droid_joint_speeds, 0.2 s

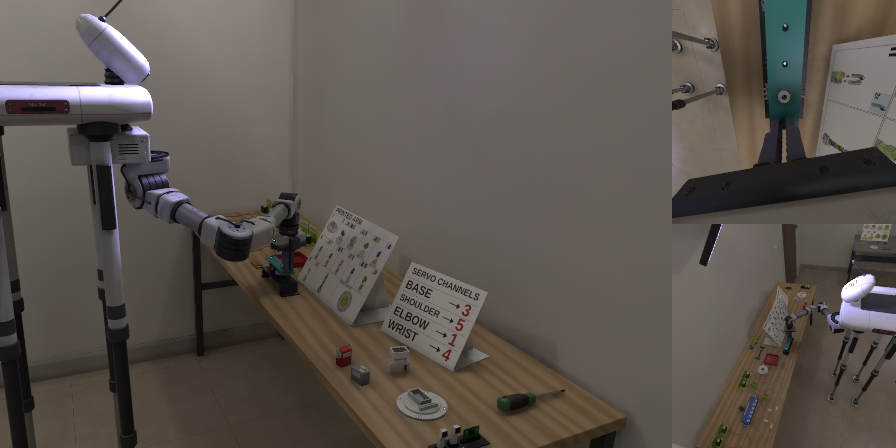R joints 66 75 -91 117 -103 96 127, 667 -50 91, 0 1 -100, 97 23 0, 7. Torso joints 657. Base. Camera 3 -1717 741, 43 86 -27, 90 -44 3

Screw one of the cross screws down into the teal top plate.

[0.01, -0.17, 0.10, 0.01, -0.12, 0.15, 2.10, 1.00, 0.001, 0.000, 0.000, 0.00]
